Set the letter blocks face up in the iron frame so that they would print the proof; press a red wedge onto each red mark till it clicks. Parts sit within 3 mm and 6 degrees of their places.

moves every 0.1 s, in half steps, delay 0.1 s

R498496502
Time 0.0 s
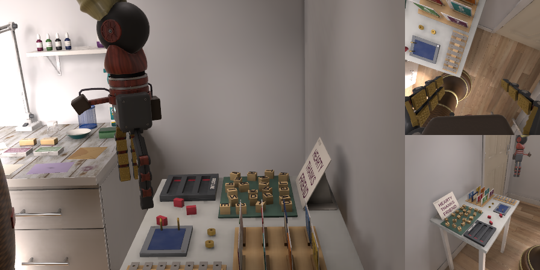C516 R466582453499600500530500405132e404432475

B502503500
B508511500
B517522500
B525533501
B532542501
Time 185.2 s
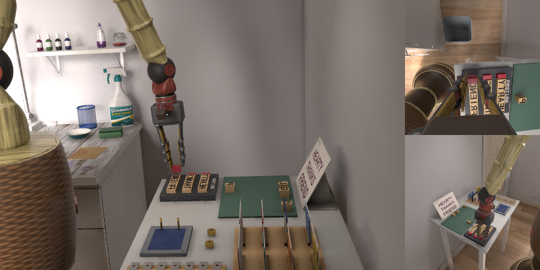C516 R470622615507600499599493491026e423461587

hold
hold
R498506498
R499514496
R497516493
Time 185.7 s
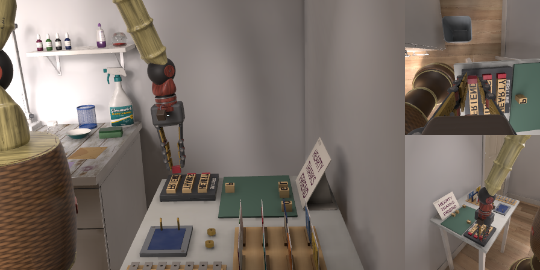C516 R470623614507600499599493491026e423461587

R499510494
R499506496
R498506498
R500506500
R500508500500500502500
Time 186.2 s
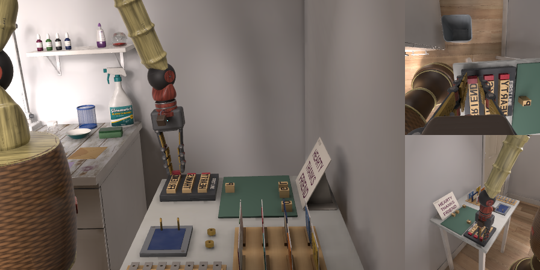C516 R470626614507600499599493491026e425463588

R502510498501500506500
R500510498501500508500
R500508498501500508500
R500502498501500506504
hold
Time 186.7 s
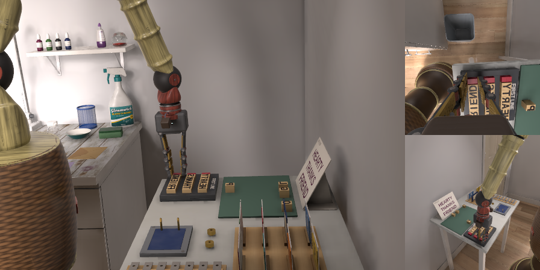C516 R470628614501600499600499491026e428466588

hold
hold
R498496498
hold
hold
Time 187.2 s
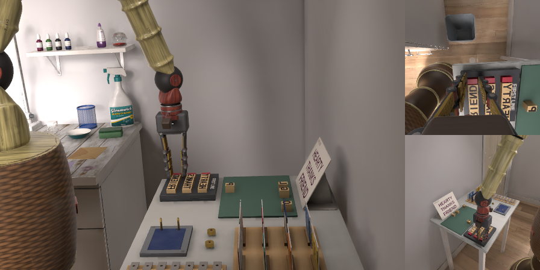C516 R470628614501600499600499491030e429466588

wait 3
R498482498
R500468498500500502479
R503470505
R506486513502500500470
R507500518
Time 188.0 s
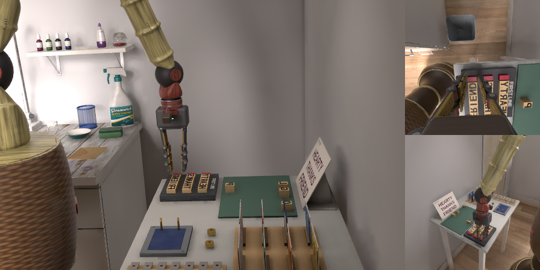C516 R471624614500600499600500491030e427464587

R507504518500500500500
R503508509
R500508502
R498510498
R498510498
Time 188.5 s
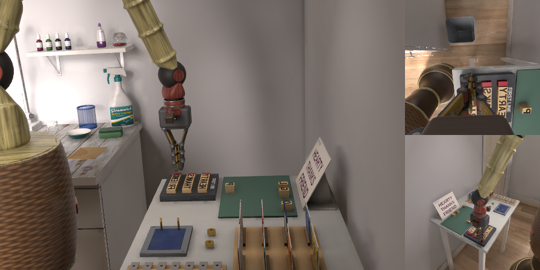C516 R472626618500600499600500491000e429466589

R500512498
R500512498
R498516498
R496520497
Re526512513
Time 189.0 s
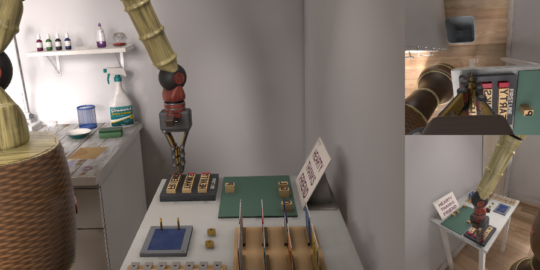C516 R472628618500600499600500491000e430467590

R498516498
R498500498
R497484495502500500526
R494476491
R491474484502500498500
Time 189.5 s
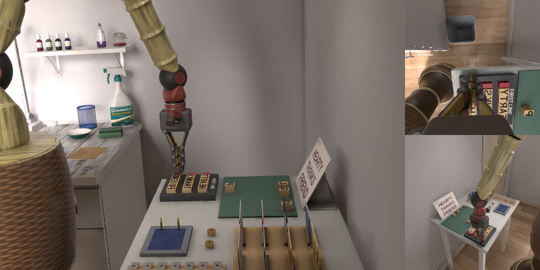C516 R472627618499600498600501491000e430467590

R488486477
R492496478502500498530
R495500485500500500500
hold
R500496500
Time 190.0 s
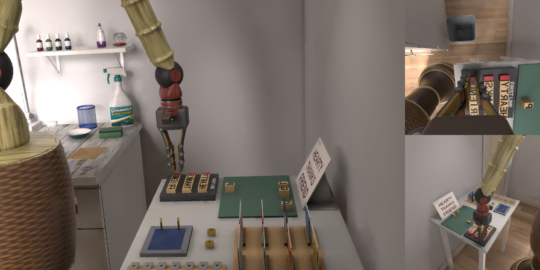C516 R470625614500600500600500491014e429464587

hold
hold
R498498498
R498504498
R498510498
R498514498
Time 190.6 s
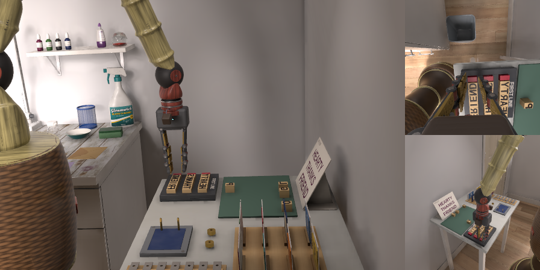C516 R471625614500600499600500491030e429464588

R498514498
R498508498
hold
hold
R498496498500500500491
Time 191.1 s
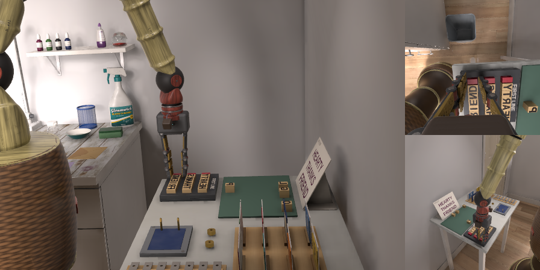C516 R471629614500600499600500491030e430466589

hold
hold
hold
hold
hold
hold
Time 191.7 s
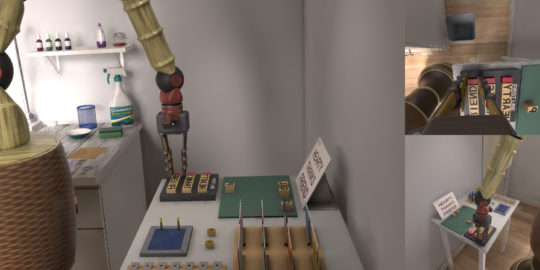C516 R470629614500600499600500491026e430466589

hold
hold
R500492498
R500490498
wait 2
R500490498502500500510
R500490498500500500505
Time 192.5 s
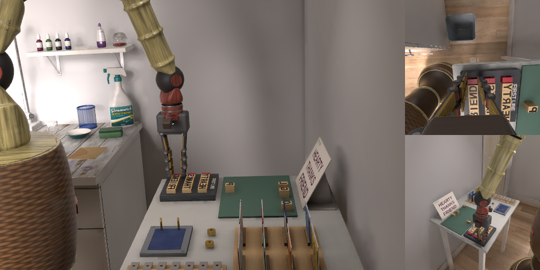C516 R470629614499600499600500491025e430466589

hold
hold
hold
hold
R498492498
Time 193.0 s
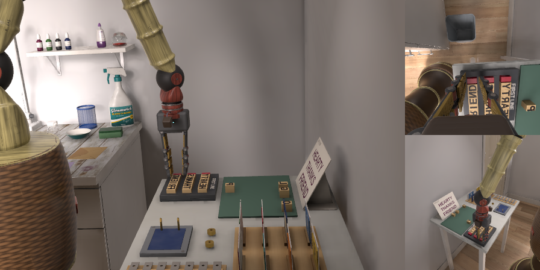C516 R471627614500600499600500491030e430465588

R496480497
R498460498502498498540
R498440498500498500540
R501418496500500500540
R501404494500502500540
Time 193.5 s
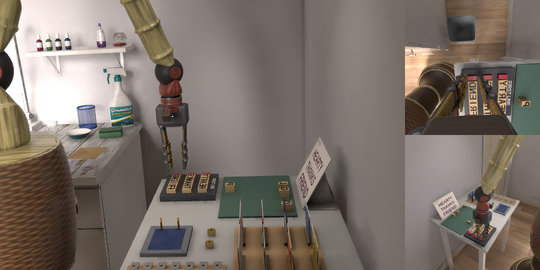C516 R471621614500600499600500492030e426461586

R505394493500500500540
R510394490500500502540
R522406480500500502540
R539430466500500502540
R548456460500500500540
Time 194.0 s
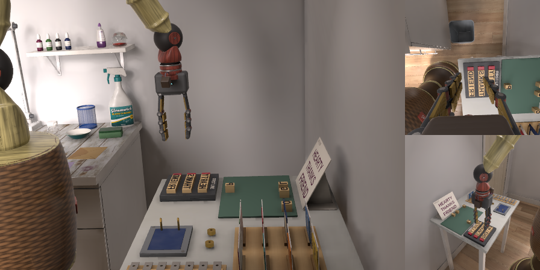C516 R473597612500600500600500491059e415447577

R543482463500500500540
R527494474498500500540
R510498488498500500540
R501496496500500500538
hold
